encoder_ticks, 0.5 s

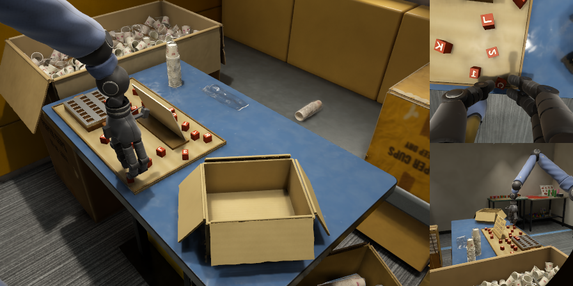R joints 18 136 -57 125 -42 19 -128, 279 -763 811, -2 -1 -100, -62 -78 2, 24, tips 0 -24 177, 15 22 178, -15 22 178. Torso joints 484. Base. Camera -432 -1117 1492, 77 13 -62, 16 -99 0
2250,3592,1399,3470,1567,2260,586,24,0,-24,177,15,22,178,-15,22,178,484,0,0,2048

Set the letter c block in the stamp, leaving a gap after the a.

2245,3573,1392,3470,1573,2238,584,11,0,-17,177,15,17,178,-15,15,178,484,0,0,2048
